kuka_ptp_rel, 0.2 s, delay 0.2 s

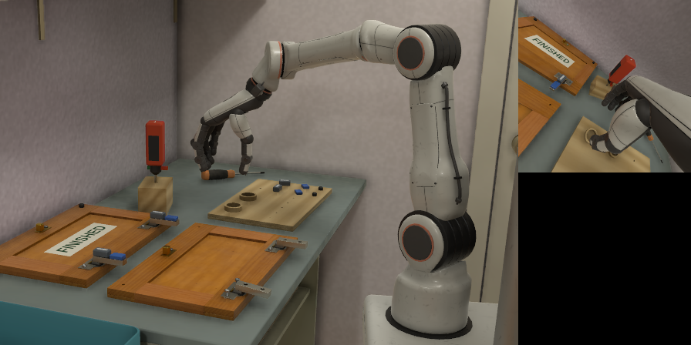R joints 43 4 100 9 55 -56, 531 -331 934, -2 0 -100, 97 -23 -2, 79, tips 21 16 177, 30 117 178, 6 117 178, -18 118 173, -39 121 155. Torso joints 317. Camera 274 1383 1391, 10 -96 -26, -99 -11 3

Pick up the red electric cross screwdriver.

PTP_REL {A1 0.65, A2 6.95, A3 -9.14, A4 0.19, A5 4.79, A6 -6.02}
GRIP(79.7)
